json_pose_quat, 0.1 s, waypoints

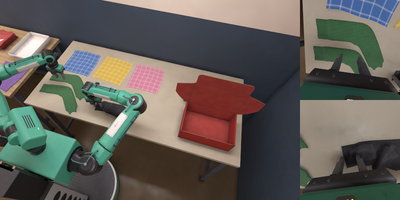R 501 -34 836, 1 -7 -100, 20 -98 7, 38. L 597 300 929, -1 0 -100, 10 -99 0, 47. Base. Camera -66 -609 2019, 52 16 -84, 30 -95 1
{"right": {"position": [0.501, -0.034, 0.836], "rotation": [0.035, 0.994, 0.103, 0.002], "gripper": 0.038}, "left": {"position": [0.597, 0.300, 0.929], "rotation": [0.001, -0.999, -0.052, 0.007], "gripper": 0.047}, "base": [0.000, 0.000, 0.000]}

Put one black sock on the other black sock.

{"right": {"position": [0.501, -0.035, 0.833], "rotation": [0.030, 0.994, 0.108, -0.001], "gripper": 0.036}, "left": {"position": [0.597, 0.299, 0.929]}}
